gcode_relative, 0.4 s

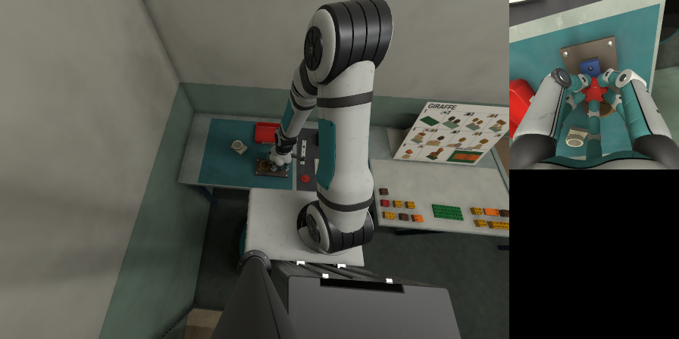R 374 100 845, -1 0 -100, -38 92 0, 22, tips 0 -19 146, 18 -6 146, 11 16 146, -11 16 146, -18 -6 146. Base. Camera -1 192 1689, 37 2 -93, 7 -100 0

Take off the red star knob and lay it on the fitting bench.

G91 G1 X-0.5 Y0.1 Z0.8 A-0.2 B-0.1 C28.3 S7.4
M100 (middle) -0.5 1.5 1.5
M100 (ring) -0.9 -0.2 1.2
M100 (little) 0.1 -1.7 0.0
